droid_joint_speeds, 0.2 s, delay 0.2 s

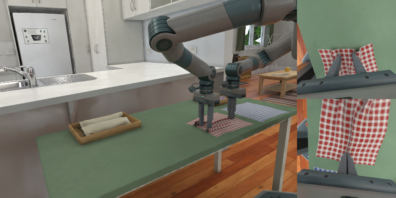R joints 58 8 -98 106 56 -88 11, 396 70 13, 0 0 -100, 100 0 0, 2. L joints 77 51 -123 126 54 -62 -4, 398 273 17, 0 0 -100, 100 0 0, 41. Torso joints 739. Base. Camera -260 1013 413, 82 -51 -25, -54 -84 -5

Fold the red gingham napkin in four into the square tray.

[0.00, 0.00, 0.00, 0.00, 0.00, 0.00, 0.00, 1.00, -0.01, -0.03, 0.01, -0.02, 0.01, 0.00, 0.01, 0.68, 0.000, 0.000, 0.000, 0.00]
